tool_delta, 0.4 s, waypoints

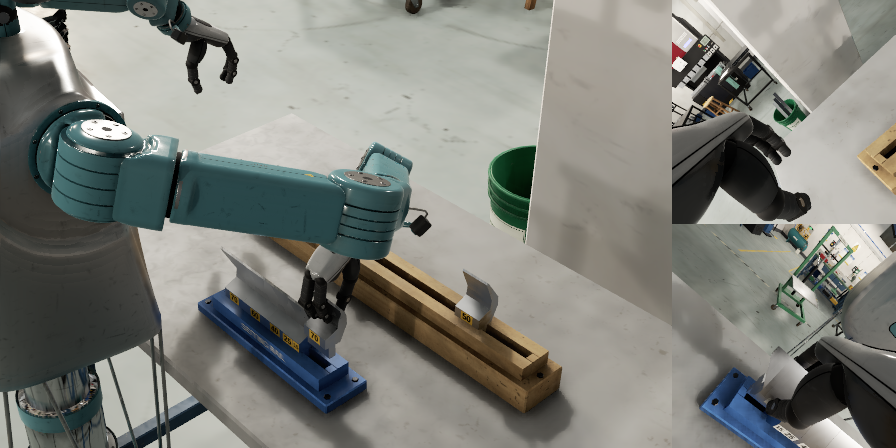R -12 982 1205, -1 100 0, -78 -1 -62, 10, tips 15 35 124, 20 60 125, 5 61 125. L -234 869 1735, 0 100 0, -75 0 -66, 50, tips 15 -14 124, 21 -79 125, 4 -79 125. Base. Camera 1111, 0 57 82, 100 1 0

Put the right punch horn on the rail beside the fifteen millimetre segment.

R498503507500500500490t504528488i500482492m500491496 L500500500t500500500i500500500m500500500 B500500500
